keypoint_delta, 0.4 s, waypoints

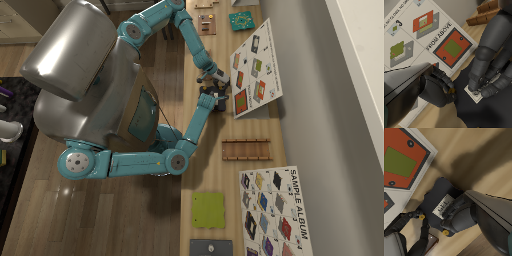R 55 837 468, 14 39 91, -6 92 -39, 5, tips 15 37 124, 21 57 125, 4 57 126. L 106 854 524, 1 100 0, -98 1 18, 12, tips 15 -33 123, 24 -60 125, 6 -60 125. Base. Camera 1718, -6 95 32, 100 6 0

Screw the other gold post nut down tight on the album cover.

R499515497502489504501503500t500500500i500500500m500515502 L502502500511499503485500499t501486495i499508498m500508496
